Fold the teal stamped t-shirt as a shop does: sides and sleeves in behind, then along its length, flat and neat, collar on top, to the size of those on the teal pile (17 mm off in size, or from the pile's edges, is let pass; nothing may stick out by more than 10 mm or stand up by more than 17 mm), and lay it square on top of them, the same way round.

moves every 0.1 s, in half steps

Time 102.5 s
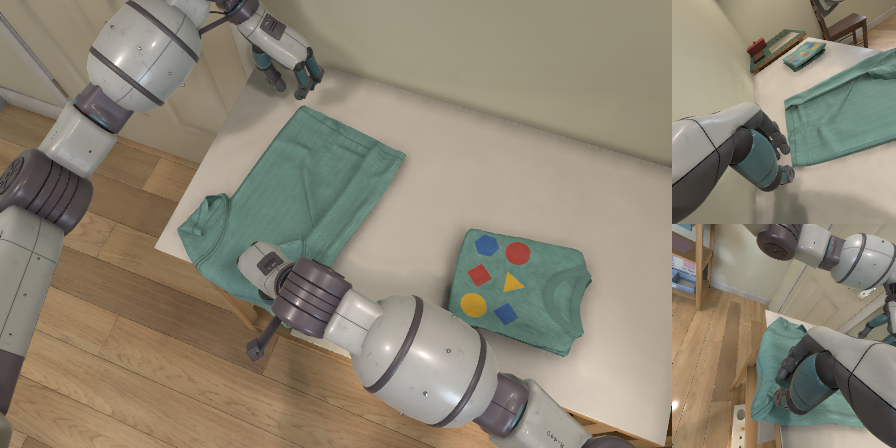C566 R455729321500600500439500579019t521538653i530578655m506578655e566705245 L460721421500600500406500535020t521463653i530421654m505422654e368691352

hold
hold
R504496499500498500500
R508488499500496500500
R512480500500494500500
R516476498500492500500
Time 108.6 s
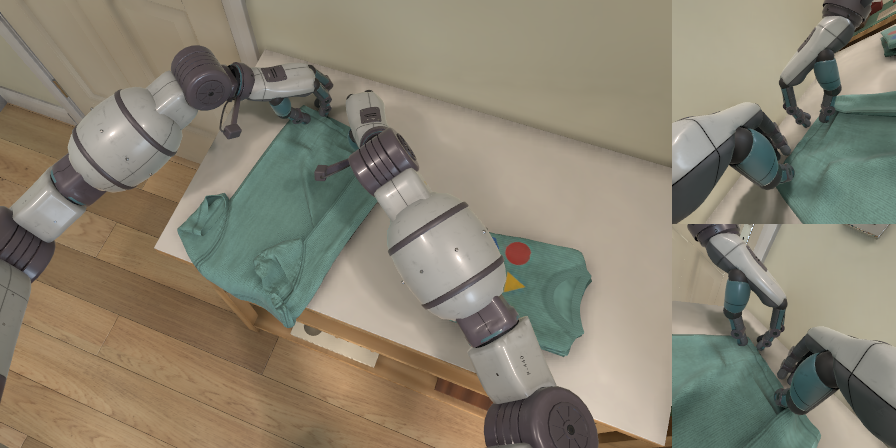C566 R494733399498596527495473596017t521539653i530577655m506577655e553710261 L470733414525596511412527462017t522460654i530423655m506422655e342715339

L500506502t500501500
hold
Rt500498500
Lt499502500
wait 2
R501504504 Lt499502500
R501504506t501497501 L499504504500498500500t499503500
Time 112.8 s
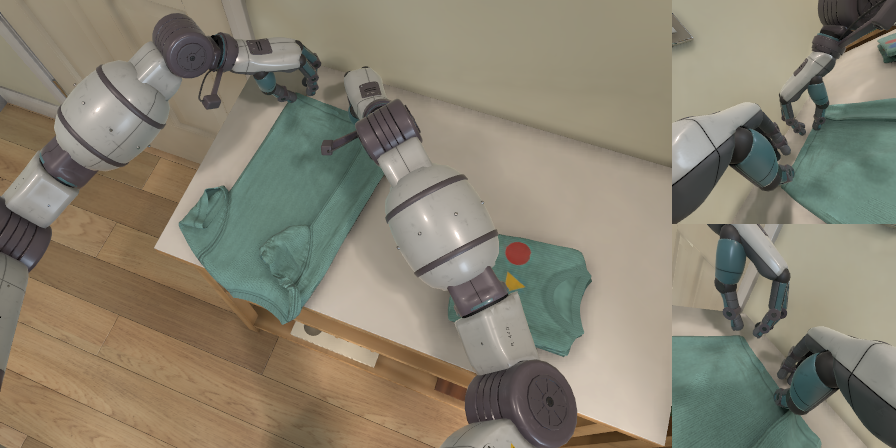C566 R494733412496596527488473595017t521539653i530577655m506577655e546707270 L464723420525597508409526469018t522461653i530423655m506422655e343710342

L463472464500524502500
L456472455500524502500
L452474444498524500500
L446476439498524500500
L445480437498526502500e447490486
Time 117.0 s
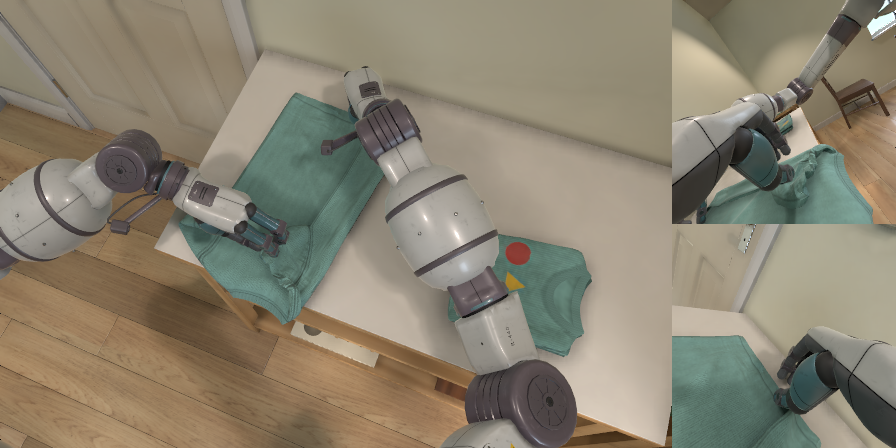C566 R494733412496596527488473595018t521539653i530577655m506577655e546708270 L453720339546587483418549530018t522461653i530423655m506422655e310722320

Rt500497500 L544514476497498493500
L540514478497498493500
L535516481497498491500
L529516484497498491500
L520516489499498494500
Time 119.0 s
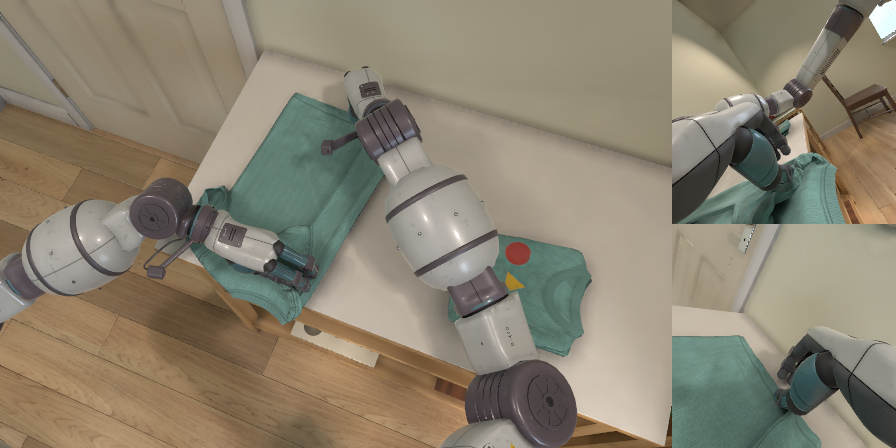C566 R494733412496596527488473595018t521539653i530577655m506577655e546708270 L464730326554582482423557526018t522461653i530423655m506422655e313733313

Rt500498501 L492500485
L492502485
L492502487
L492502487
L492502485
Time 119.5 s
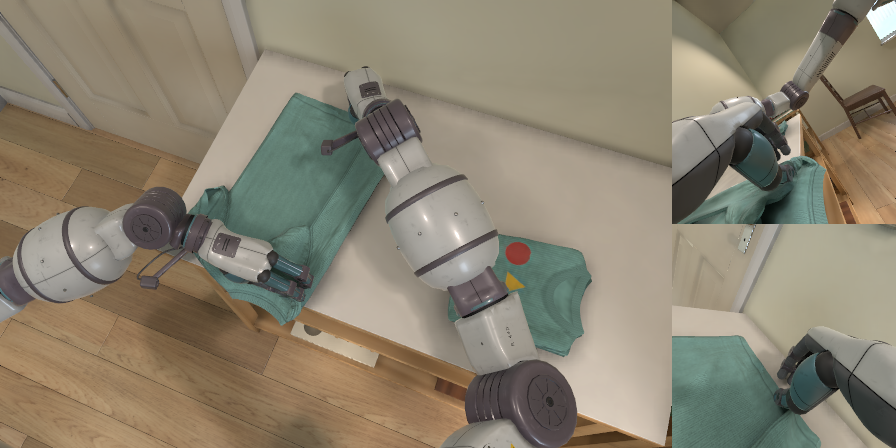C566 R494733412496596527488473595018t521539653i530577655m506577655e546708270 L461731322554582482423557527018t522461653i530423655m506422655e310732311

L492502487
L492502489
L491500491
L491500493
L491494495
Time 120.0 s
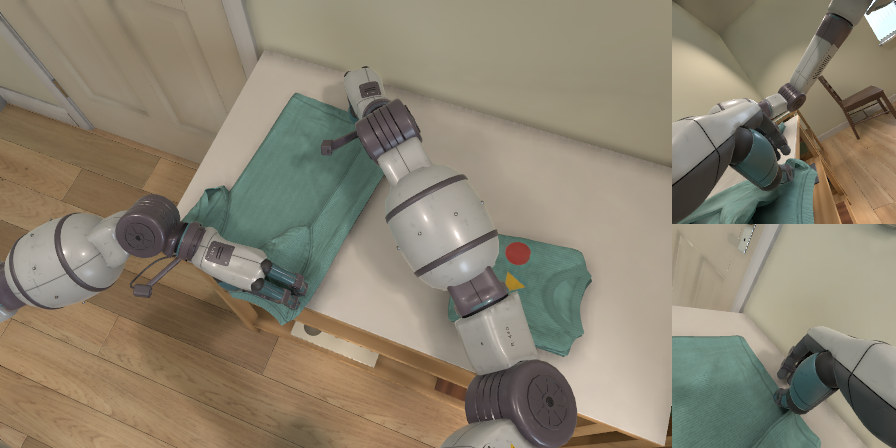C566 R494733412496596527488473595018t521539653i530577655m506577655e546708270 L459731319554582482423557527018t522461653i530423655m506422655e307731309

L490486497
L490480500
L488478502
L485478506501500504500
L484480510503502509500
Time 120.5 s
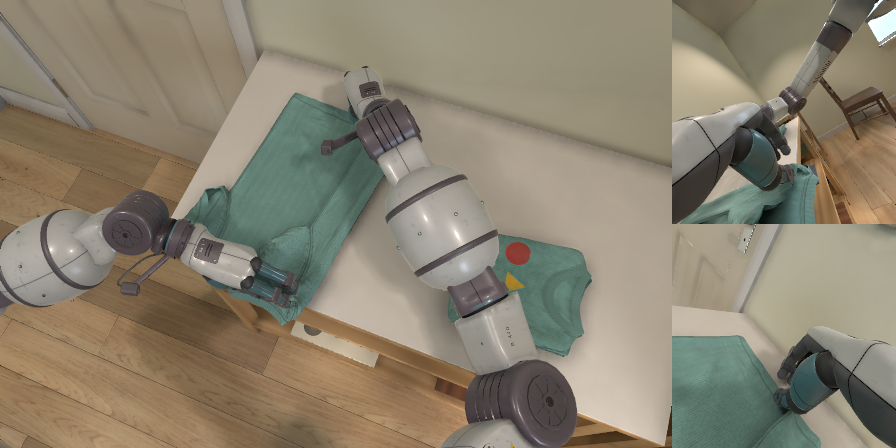C566 R494733412496596527488473595018t521539653i530577655m506577655e546708270 L456725319554583482422556527018t522461653i530423655m506422655e304728310

Rt500498500 L482482515504504513500
L474484524506504515500
L467484533506504517500
L461484543506504517500
L458486550506504517500e491458521
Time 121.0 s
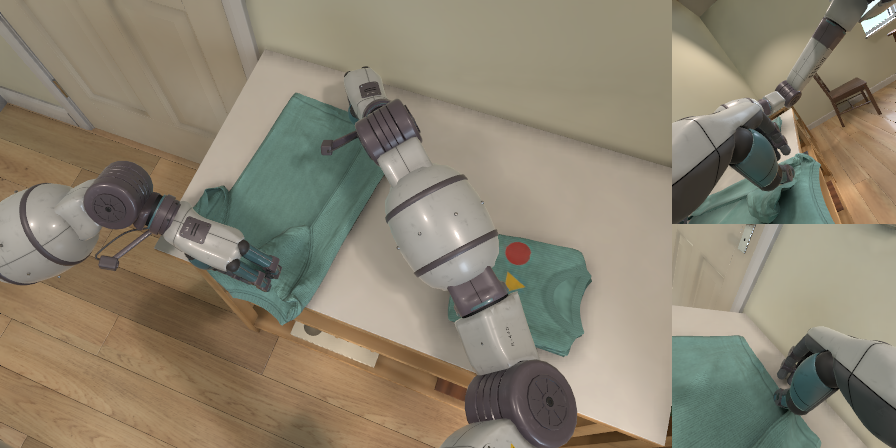C566 R494733412496596527488473595018t521539653i530577655m506577655e546708270 L447721326541590485416544532018t522461653i530423655m506422655e302719316

L458488552506504515500e491460519
L460490549506504513500e492468513
L465492541504504513500e496474512
L475494535503502509500
L482498524503500507500
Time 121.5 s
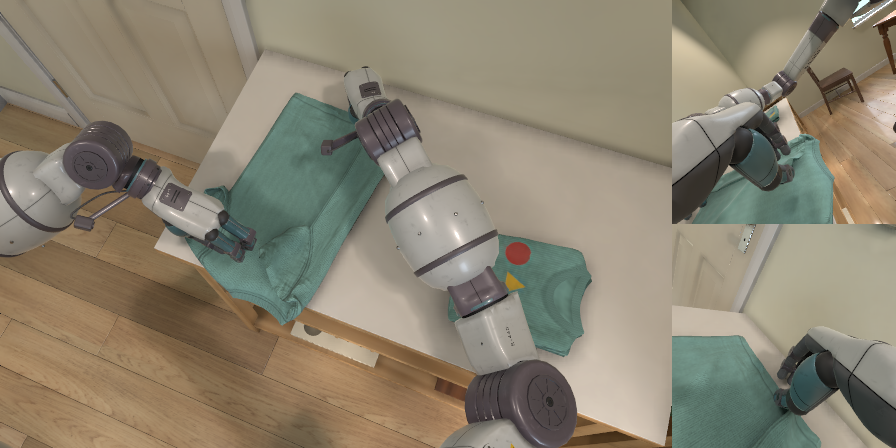C566 R494733412496596527488473595018t521539653i530577655m506577655e546708270 L437718338530594487413533536018t522461653i530423655m506422655e300711319

L490498513
L497498506
hold
hold
hold
R500500500t500494501i500504500m500504500 L500502502500502502500t500503500i500497500m500497500
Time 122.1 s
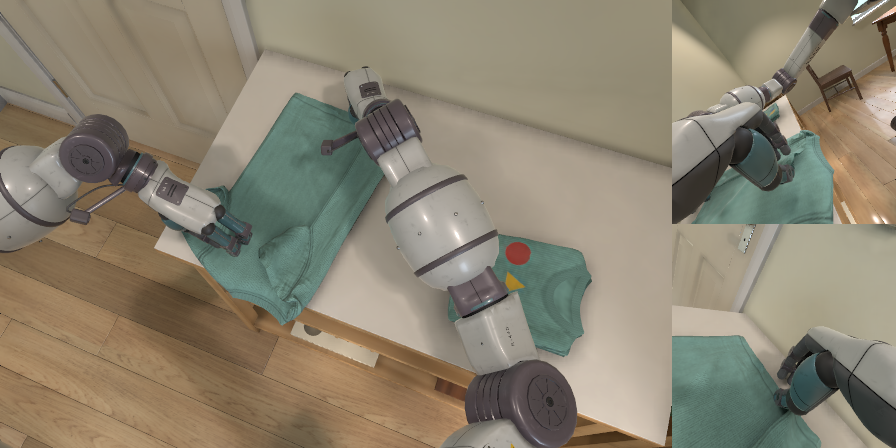C566 R494733412496596527488473595018t521539653i530577655m506577655e546708270 L435718340529595488412531536018t522461653i530423655m506422655e300710319

R500494500498498500500t500489501i500507500m500507500 L497502504
R498486500498494500500t500488500 L495502505501500504500t500503500
R496478499498494500500t500491500 L493502507503500507500
R494472501498492500500t500499500 L490502511505502507500
R490470502496488499500t500504500 L488504514505502509500
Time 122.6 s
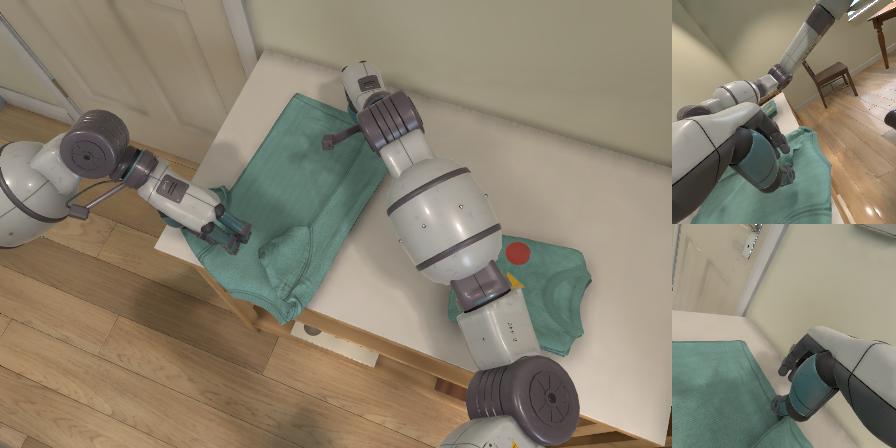C566 R493729412495597525483475595036t521527654i530584655m506584655e547705272 L433719342524596490411526538024t521465653i530420655m506420655e301709320

R485474506494482499500 L487504516504502511500
R478480509492478497500 L487504516504502511500
R472484512492476497500 L488504514506502511500
R463482515492474497500 L486504514506502511500
R459486516492474497500e470470540 L485504516504502511500
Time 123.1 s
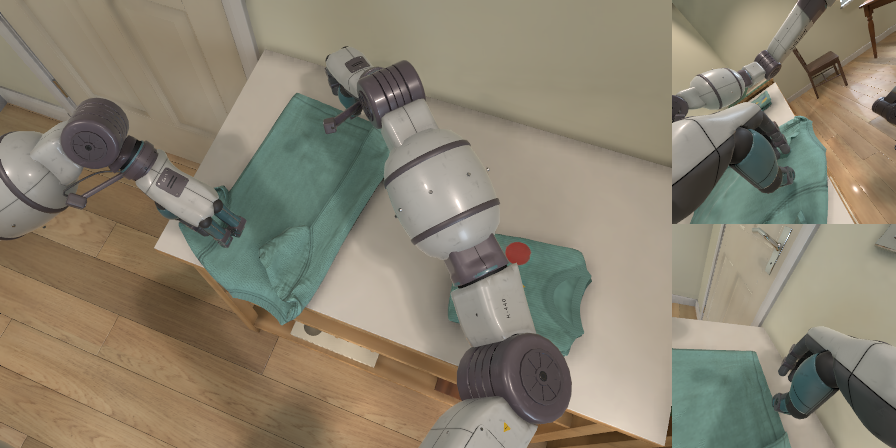C566 R486723414494598517463482591032t521531654i530584655m506584655e542698279 L429720346514599494410516541024t521465653i530420655m506420655e302706323

R457486520492474497500e464470541 L485504516504502511500
R457490520492476499500e457474542 L487506516504502511500
R457492520492476499500 L487504516506502511500
R459498518494474497500 L486504514506502511500
R461500516494474497500 L486506514506502511500
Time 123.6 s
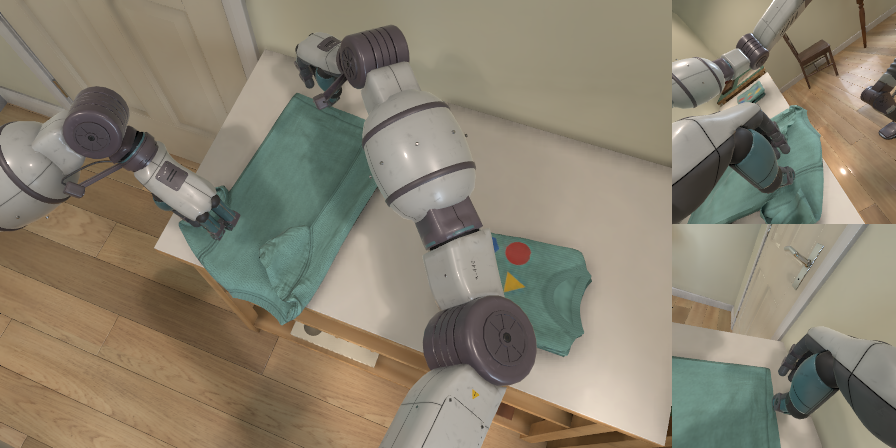C566 R475721419494599509442489581032t521531654i530584655m506584655e530691290 L425721351504600498410504543024t521465653i530420655m506420655e304704325

R463504517495474495500 L488506514504502511500
R463506517497472495500 L488504514504502511500
R465508515496472497500 L487504516504500511500
R468510513496476497500 L488504514504500511500
R472510512498480498500 L490504511505502509500
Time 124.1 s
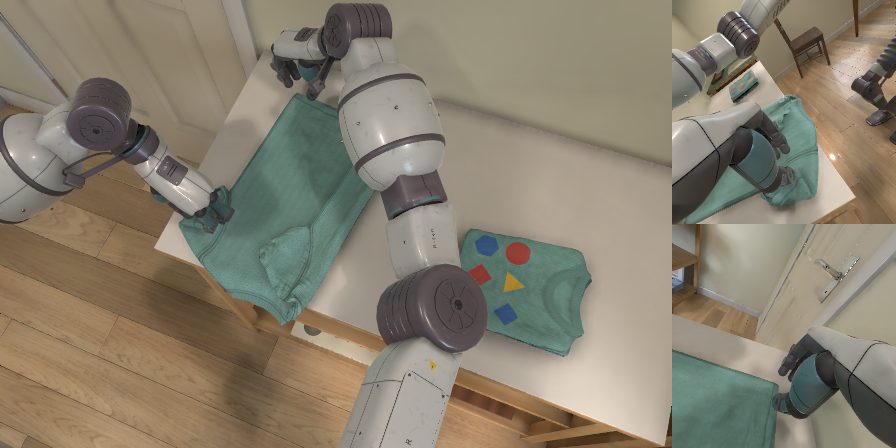C566 R465723423496600503423495564032t521531654i530584655m506584655e515686299 L421723355494600502410494544024t521465653i530420655m506420655e306702327

R478508511498484498500 L493504507503502507500
R485506506498488498500 L495502505
R489504504 L497500504502500502500
R496504501500498498500
hold
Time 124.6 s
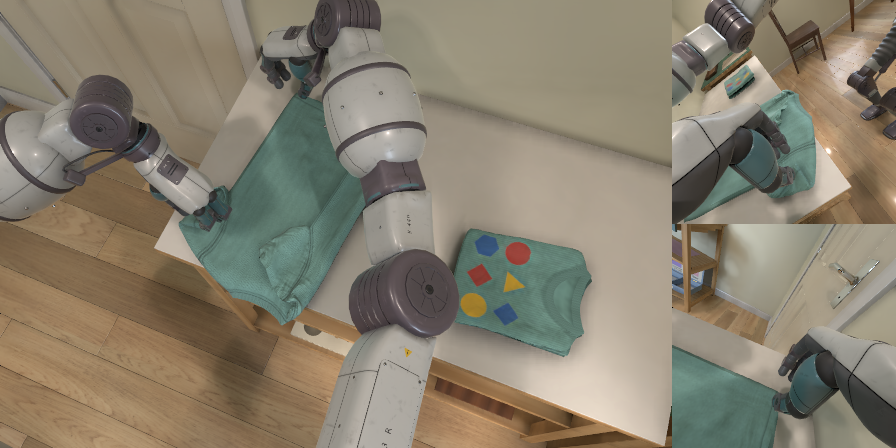C566 R462725425497600502418496557032t521531654i530584655m506584655e507684303 L419723356490599504411490545024t521465653i530420655m506420655e306701328

L500500500
hold
hold
R500502500498498500500 L498504502
R498506500498498498500 L498508502
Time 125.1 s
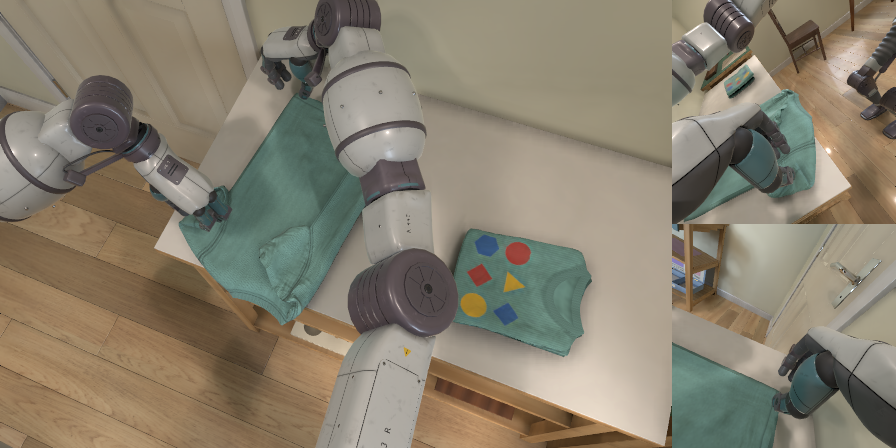C566 R462725425498600501417497556032t521531654i530584655m506584655e506683303 L419724357490599504411489545024t521465653i530420655m506420655e306701328

R496512499497498495500e494490501 L496512501
R498516498495498493500e493484505 L494516501
R498516498495496493500e487484506 L493518503
R498516500497496493500e485486508 L496520501
R500518500497498495500e487488506 L498520502
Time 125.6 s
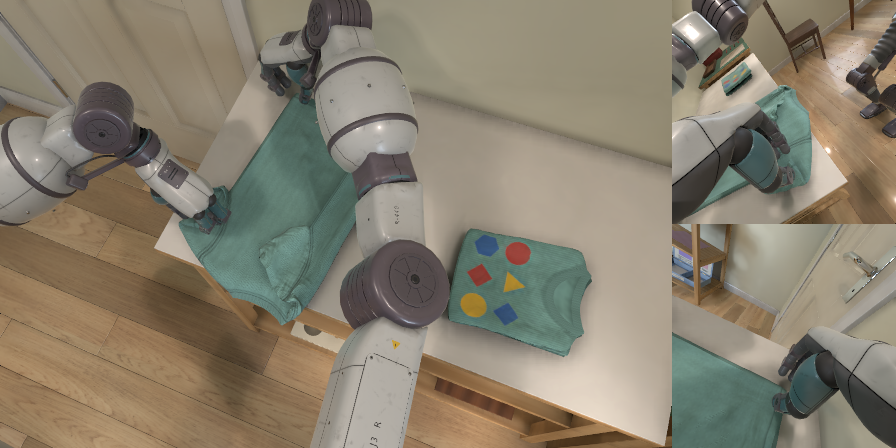C566 R461729424503600498416504554032t521531654i530584655m506584655e503680305 L418728357490599504411489545024t521465653i530420655m506420655e305702326

R500518500e493492505 L498520502
R500518500498498498500e494496501 L498520500
R500516500e496498501 L500518500
R498512502500500500500e500498498 L500514500
R500506502e503498496 L500508500
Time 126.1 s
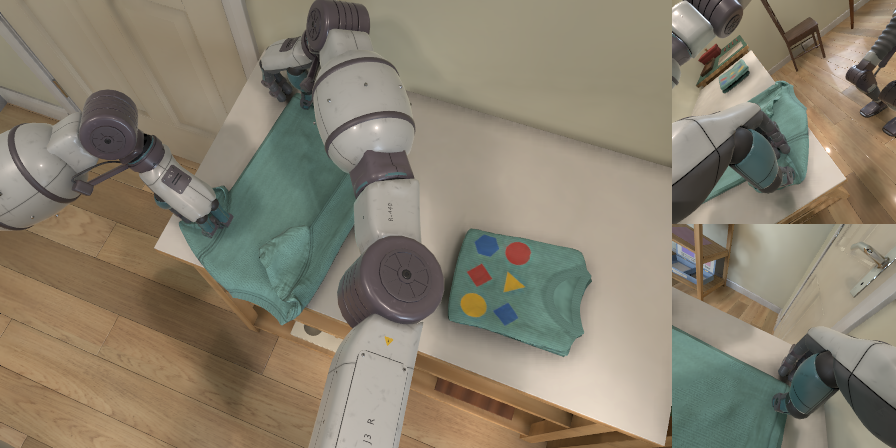C566 R461734424504600497415505553032t521531654i530584655m506584655e502679305 L417733357490599504411489545024t521465653i530420655m506420655e304704325

R500502500e502498498 L500504500
hold
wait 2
R500502500
L500502500
R500502500
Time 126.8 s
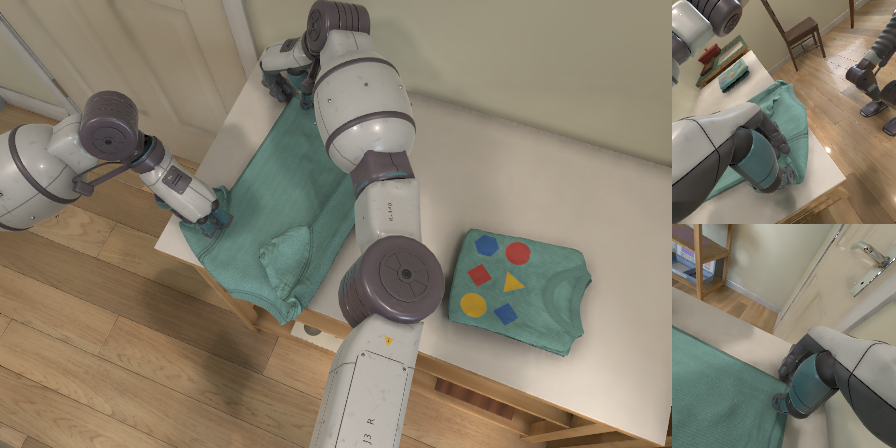C566 R461734424504600497415505553032t521531654i530584655m506584655e502679305 L418733357490599504411489545024t521465653i530420655m506420655e304704325

R500504500 L500502500
L500502500
R500502500
R500502500
Li500499499
hold
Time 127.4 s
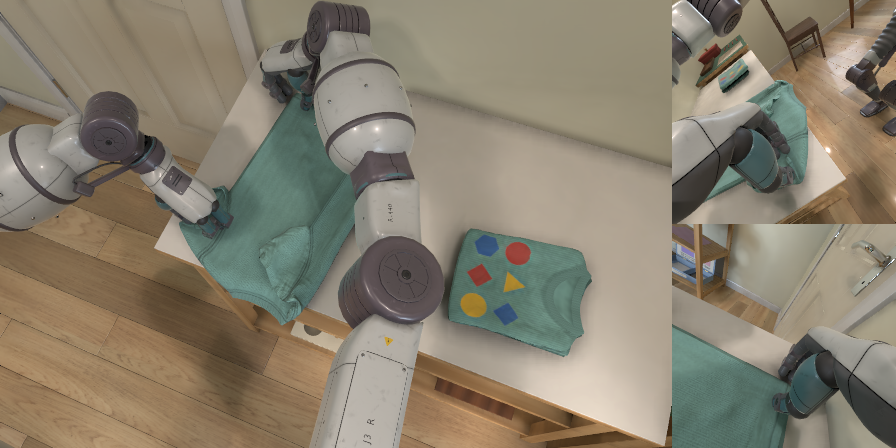C566 R461735424504600497415505553032t521531654i530584655m506584655e502679305 L418734357490599504411490545024t521465653i530420654m506420655e304704325

hold
Rm500501500
R502502500t500504500i500497500m500496500 Lt500497500i500502501m500504500
R504502499t500506500i500495500m500494500 L502502498t500495500m500506500
R505502497e513494496 L505502497i500503500
R507502497t500505500i500495500m500494500e513490496 L507502497t500496500i500505500m500506499
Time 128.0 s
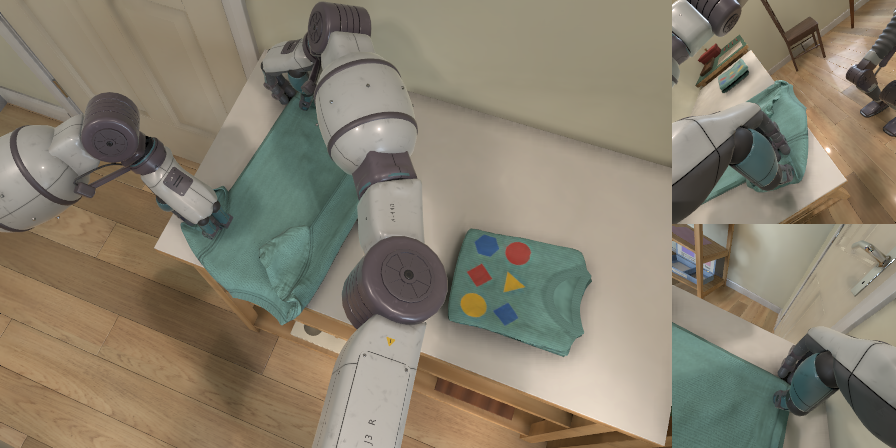C566 R462735424504600497415505553022t521537654i530580655m506578655e503678305 L418734357490599504411490545016t521460653i529422654m506425655e304704325

R507502497t500505500i500495500m500494500e511494496 L506502499t500496500i500505500m500506499
R507502497t500505500i500495500m500494500 L504502499t500496500m500506500
R505502497t500505500i500495500m500494500 L504502499t500496500i500505500m500505500
R505502497t500505500i500494500m500494500 L505502497t500495500i500505500m500505500
R504502499t500505500i500494500m500494500 L507502497t500495500i500505500m500505500
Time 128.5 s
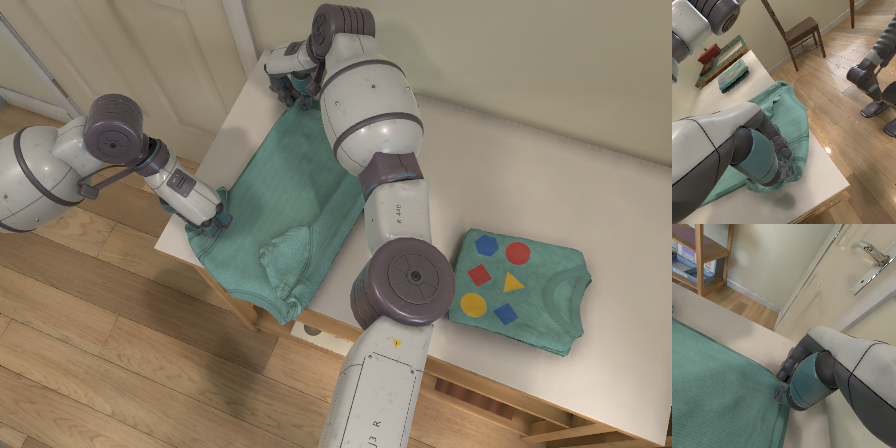C566 R464735423504600497415505553007t522544654i530572655m506569655e506678304 L419734356490599504411489544004t522456654i529430655m506433655e305705326

R506502499t500506500i500494500m500494500 L506502499t500495500i500505500m500505500
R507502497t500506500i500494500m500494500 L504502499t500494500i500505500m500506500
R507504497t499506499i500493499m500494499 L504502499t499493499i500505500
R505504497t499507499i500493499 L504502499t499492499i500506499
R505504497i500493499 Lt500489497i500506498m501503498
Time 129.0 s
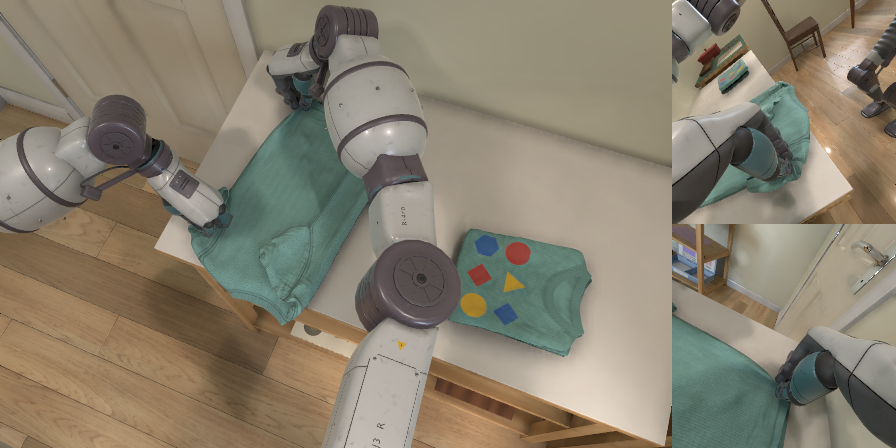C566 R465735422504600497415505553000t522548654i530567656m505563655e508678304 L421734355490599505411489545000t521453655i530434655m505438655e306705326

R506504499t501515495i499490496m501494497 Lt502476492i500514494m501508496
Rt503528489i499481492m501489495 Lt504465485i499522490m501511494
Rt504538483i498475488m501486493 Lt504462482i498525488m501512493
R500504500 Li498524489
Lt504463483
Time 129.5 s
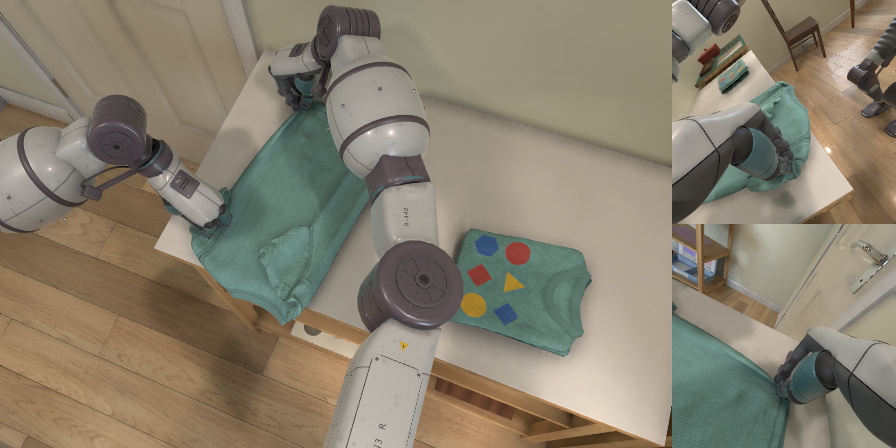C566 R465735422504600497415505553000t522550654i532566656m504559654e508678303 L421734356490599505411489545000t522450654i531434655m506440654e306705326

hold
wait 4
R500502500 L500498500500500498500
R500498500502500500500 L500494500
R500494500502500502500 L500488500500500498500
R502490498501500504500 L500482500498500498500
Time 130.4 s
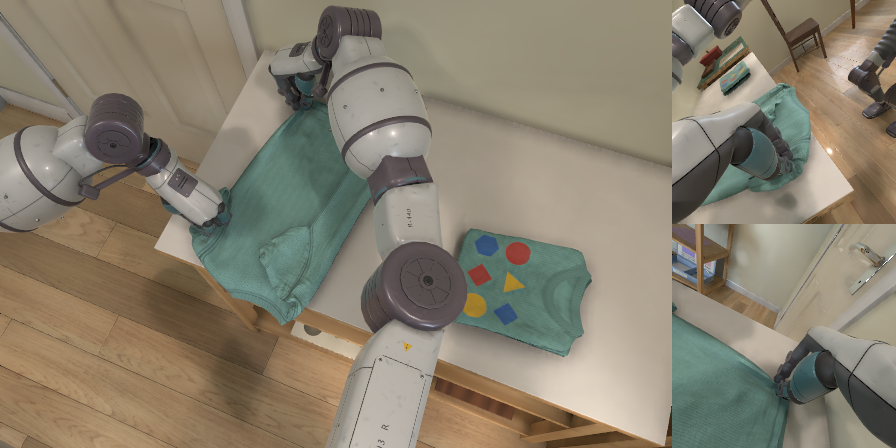C566 R466734422503600498415504553000t522550654i532566656m504559654e510679303 L421732355492600505411491545000t521450654i530434655m506440654e305705326

R502488498 L498480500499500496500
R502488498504502503500 L498480500499500496500
R502486500 L498480500
R504488499502500502500 L500482500498500498500
R500490500501500504500 L500486500498500498500
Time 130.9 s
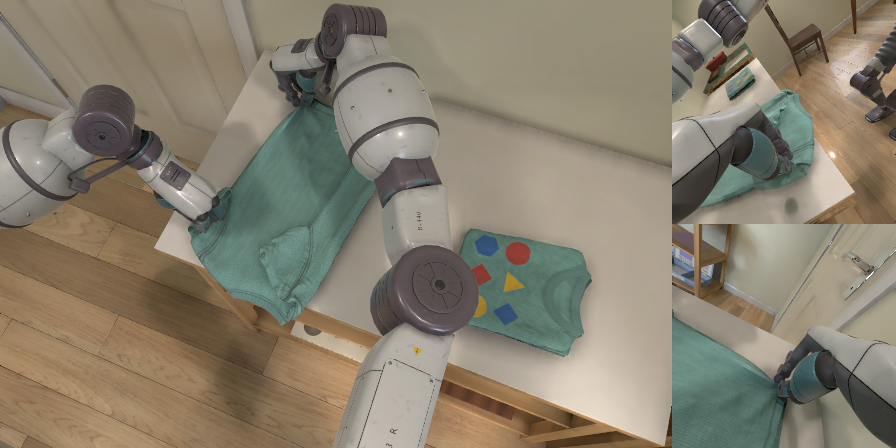C566 R466731421501600500416501554000t522550654i532566656m504559654e513678302 L421727355495600503411494545000t521450654i530434655m506440654e305704326

R500496500 L500490502498500498500
R500498500
hold
hold
L500498500
L500494498
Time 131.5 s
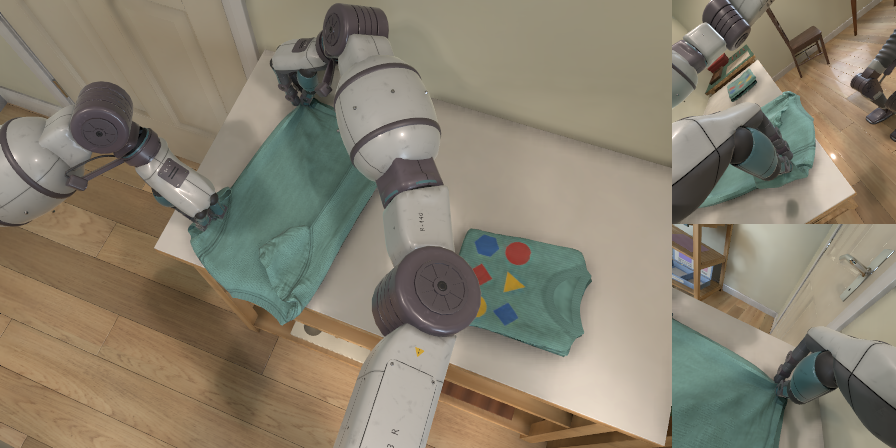C566 R466730421500600500416500554000t522550654i532566656m504559654e513679301 L421725356496600503411495545000t521450654i530434655m506440654e305703326

R502498498502500500500 L500490498498500498500
R502496498502500502500 L502486500
R504496499 L502482500
R504496499502500502500 L504478499498500498500
R504494499502500502500 L507476497499500496500
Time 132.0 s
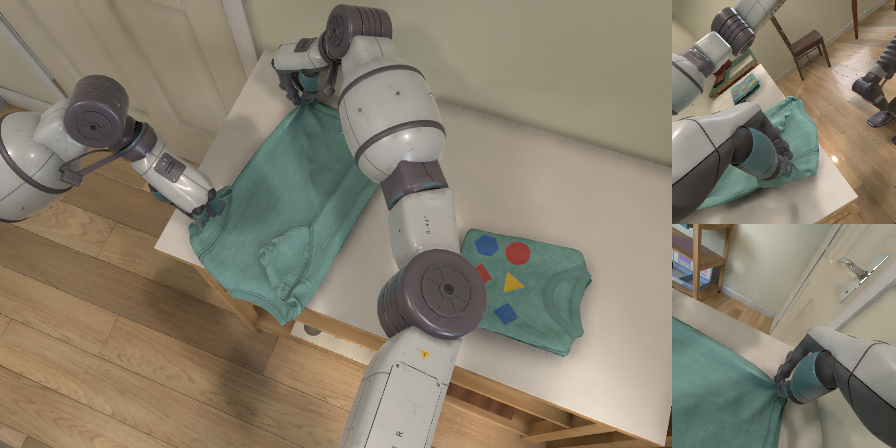C566 R467729421498600501416498554000t522550654i532566656m504559654e515679301 L421721355498600502411497545000t521450654i530434655m506440654e305703327

R507494497501500504500 L507474497499500496500
R507492497503500505500 L509472495497500495500
R509494497503500505500 L513472494
R509494495503498505500 L515474494497502495500
R511494496503500505500 L515476494497502495500
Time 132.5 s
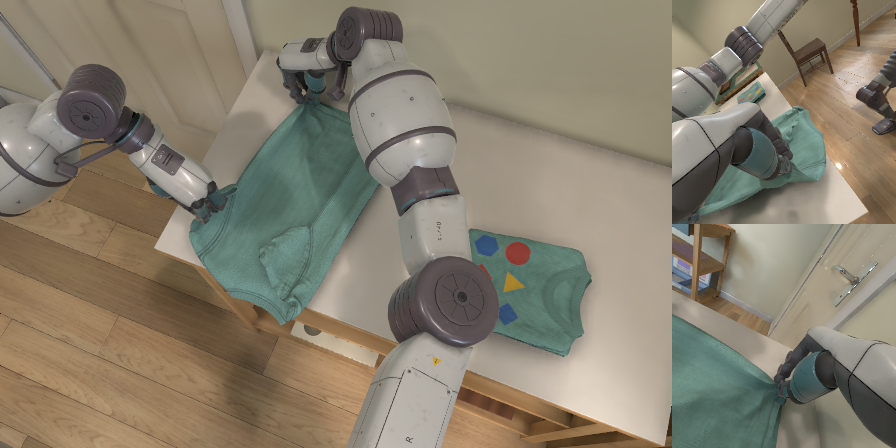C566 R469727420494600504416493553000t522550654i532566656m504559654e519680299 L425713354502600499411502546000t521450654i530434655m506440654e308702329

R509494495503500507500e520500489 L517482492497500495500
R509494493503500507500e520502489 L520484489497500493500
R513494494503500507500 L522486487497502493500
R513496492503500507500 L526488486497502493500
R515498492505500507500 L530490486495502493500
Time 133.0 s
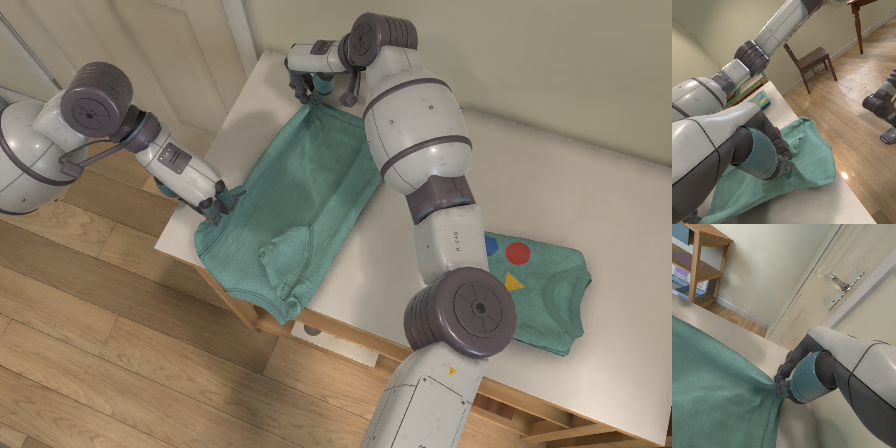C566 R471726418489599507416487553000t522550654i532566656m504559654e524682296 L431709350507600496412508546000t521450654i530434655m506440654e312703331

R517498492505500507500 L533492485495502493500e517506509
R515496492505500507500 L533494485497500493500
R513498492503500507500 L529496484497500493500
R513500494503500507500 L529500484497502491500
R513502494503500507500 L529504484497502493500
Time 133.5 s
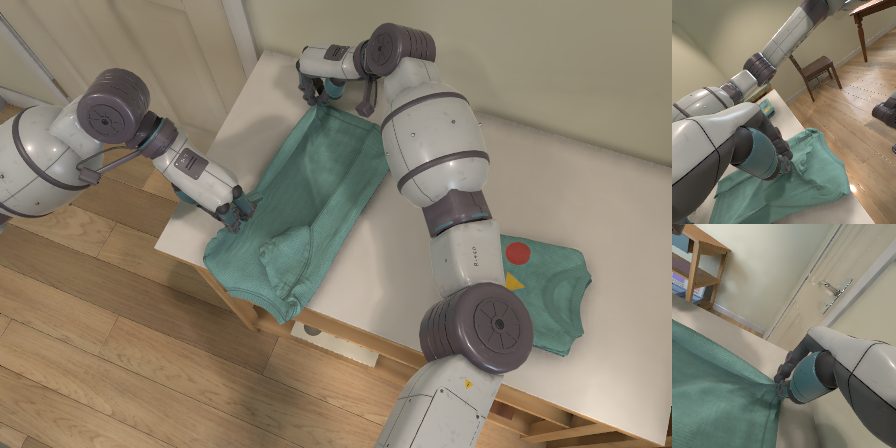C566 R475725417483598511417479552000t522550654i532566656m504559654e530686292 L440708346514599493413515547000t521450654i530434655m506440654e317706333

R513502494503500507500 L528510486497500495500
R515502492505500507500 L528512486497500493500
R513504492505500505500 L529514484497502493500
R511506492503500505500 L526516486497502493500
R511504494503500507500 L524518487497500493500
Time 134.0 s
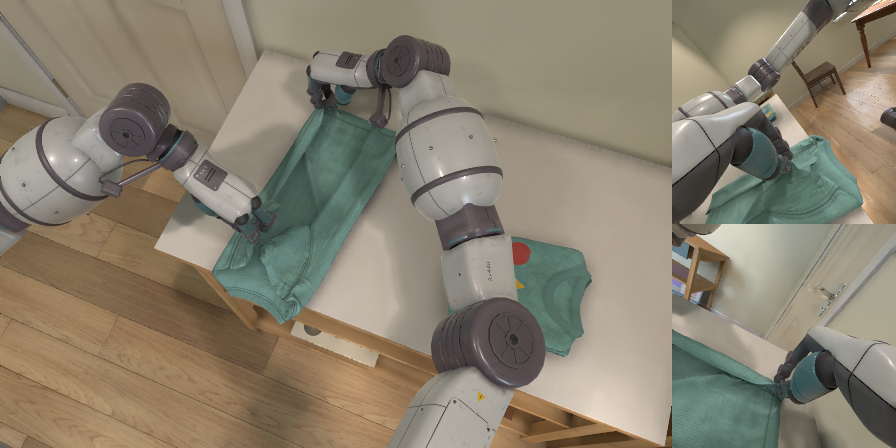C566 R478726415478596515419473552000t522550654i532566656m504559654e534690288 L448712342519598490414521547000t521450654i530434655m506440654e321711333

R513506494503500507500 L524520487497500495500
R511506494503500507500 L522518487497502495500
R511506494505500507500 L520518489497500493500
R511506496505500507500e512512488 L518518491497500493500
R511508496505500507500 L515520492497500495500
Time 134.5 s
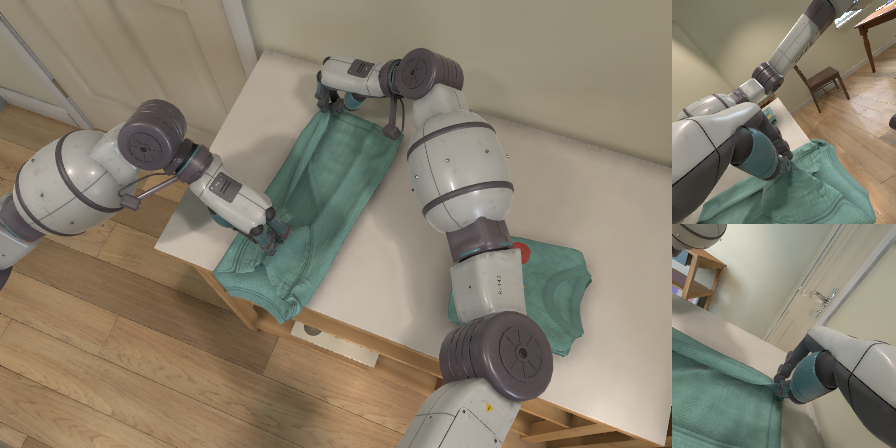C566 R481728413472594518421466550000t522550654i532566655m504559654e537694284 L454717339523596487416527547000t521450654i530434655m506440654e324716331

R509508495503500507500 L513518494499500496500
R507508495503500507500 L511518494499500496500
R505504497503500505500 L509516493499500496500
R505504497503500505500 L507514495
R504504499 L505510497498500498500
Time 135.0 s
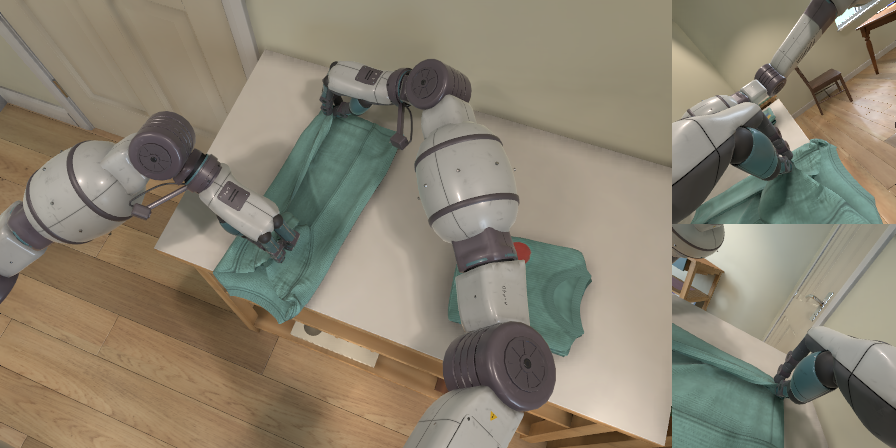C566 R483729412467592521422461549000t522550654i532566655m504559654e539698282 L457721337526596486417530547000t521450654i530434655m506440654e325720329

R504506499502500502500 L504508499
R502504498502500502500 L502506498498500498500
R502502498 L502504498
hold
L500500500
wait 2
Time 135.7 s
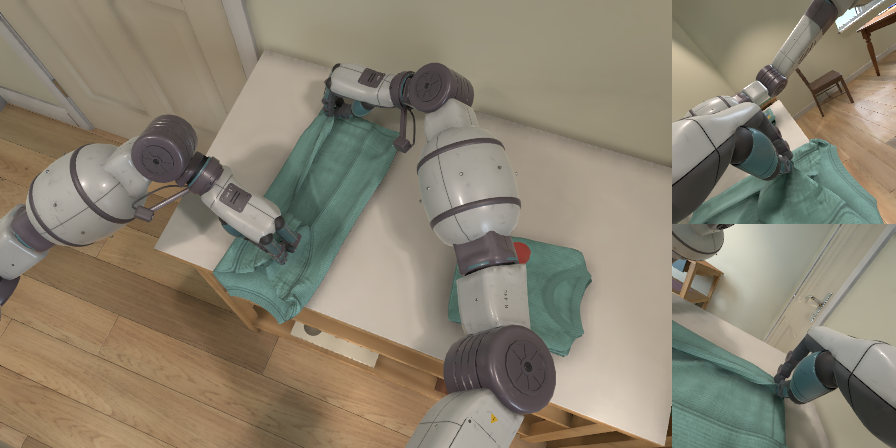C566 R483730412466591522423459549000t522550654i532566655m504559654e539700281 L457723337527595485417531546000t521450654i530434655m506440654e325722329

R502500498 L502502498501500504500
R504500499 L507502497505500507500
R507502497500500502500 L511502494506500511500
R509502495 L513504492510500516500
R509504495502500502500 L513504492511502520500
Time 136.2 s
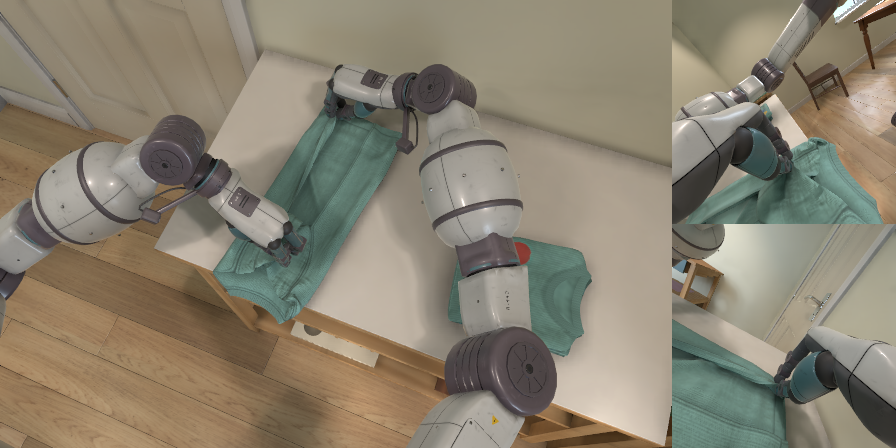C566 R484730412465591522423459549000t522550654i532566655m504559654e539700280 L459724336519598490415522548000t521450654i530434655m506440654e329719332

R507504497 L513506492511502520500
R507506497502500502500 L513508494513500522500e534472527
R505504497 L511508494513500524500
R505506497502500502500 L509508495515500524500
R502508498 L509512495513500522500
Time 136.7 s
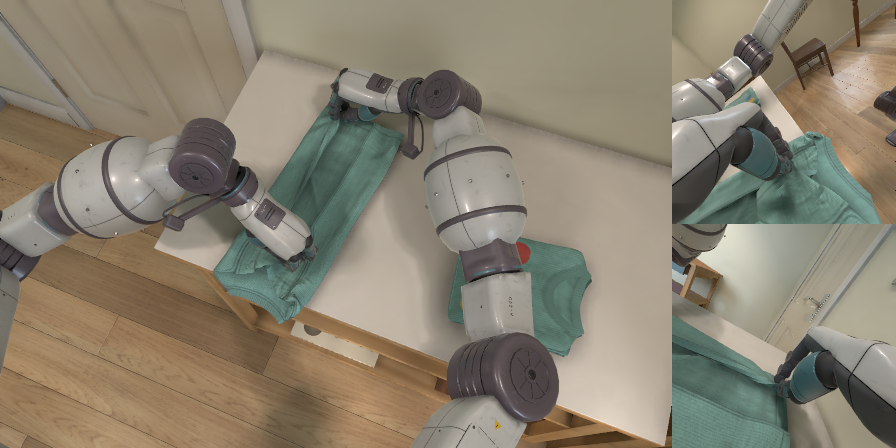C566 R486731411463590523424457548000t522550654i532566655m504559654e540702279 L461726335497600501413497549000t521450654i530434655m506440654e339712339

R502508500 L507510497511500518500
R500504500 L504506499508500511500
hold
hold
hold
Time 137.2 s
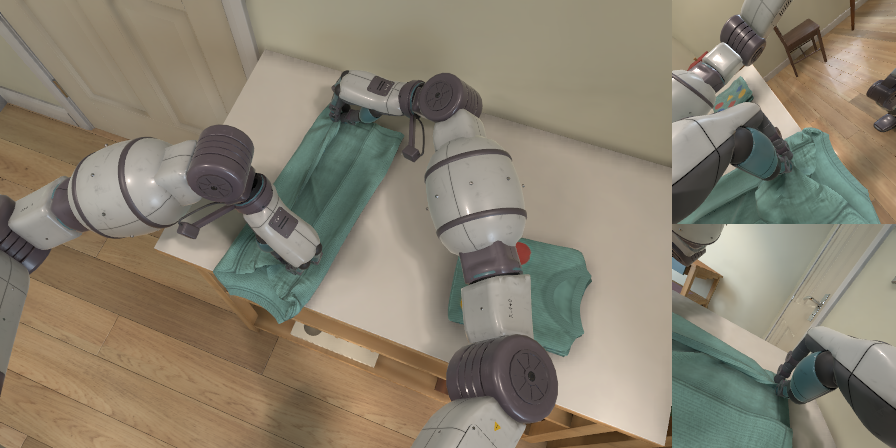C566 R486732411463590523424456548000t522550654i532566655m504559654e540703278 L462727335488599507414486549000t521450654i530434655m506440654e344710342

R502500500t503532485i496479490m503493495 L500500498t504468486i499521490m501508495
Rt501514493i497492495m502502498 L502500498500500502500t502485493i499508495m500498498
R502498498t500494498i497509499m501514500 L504500499t501506498i501492499m500486500
Rt499486500i494515500m501514500 Lt501513500i504485501m501482501
R502498500t500483502i497514500m501517501 L502498498t500516500i502487500m501483501
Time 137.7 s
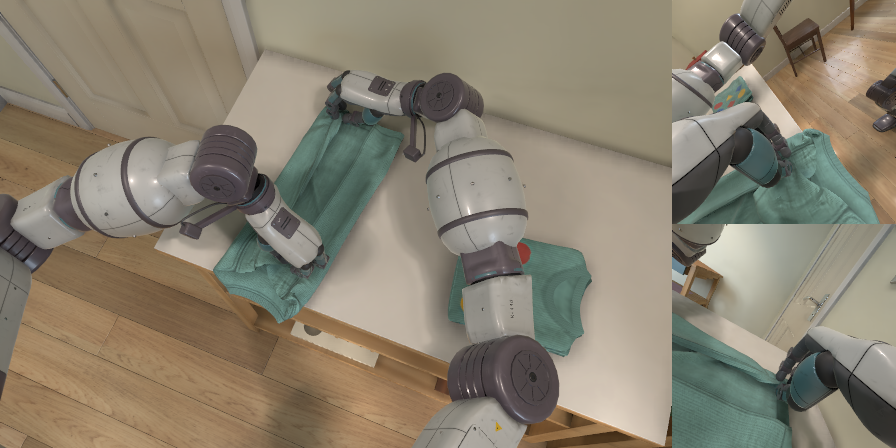C566 R487732410463590523424456548010t522543652i531575654m505573654e540703278 L462727335487599507414486549012t521457653i530424655m506425654e345710342

R502498500t500488501i498509500m501510500 Lt500511501m500491500
Rt500496500i499503500m500505500 L502498498t500504500i500499499m500498500
R502498498i500499500 Li500501500
Rt500501500m500499500 L504498499t500499500
R502498498
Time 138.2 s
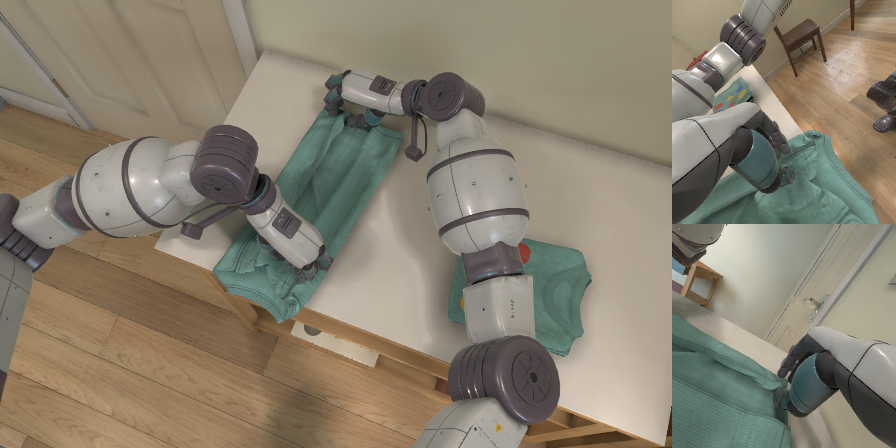C566 R487731410463590523424456548023t522536653i530579654m506580654e541702278 L463727334487599507414486549023t521464653i530421654m506420654e345710342

hold
hold
hold
R504494499 L504494499498498498500
R507486497 L507486497499496496500
R511476494 L507476495497494493500
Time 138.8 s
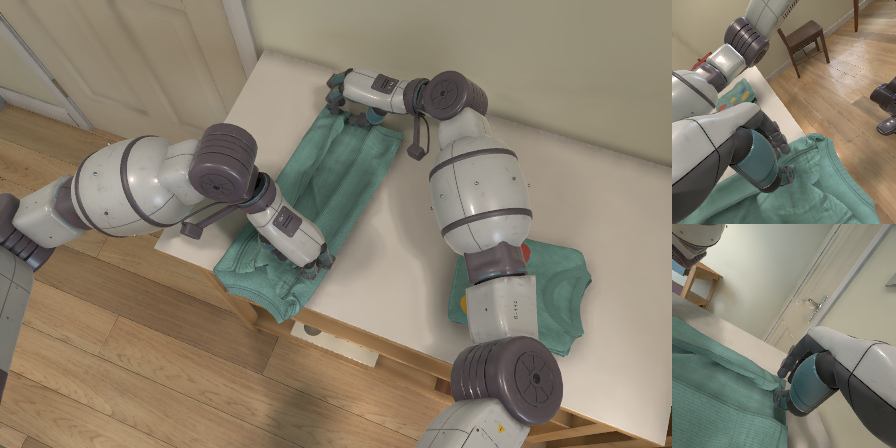C566 R488729410463590523424456548022t521537653i530579654m506579654e541702278 L464724334489599506413488547022t521463653i530421654m506421654e346710342

R514470490500502502500 L505470495495494491500
R514466490502504502500e524486485 L500468498494490489500
R512466490502506500500 L496466499494486485500
R512466490500506500500 L490464500492486483500
R508468489498506500500 L488466500492488483500
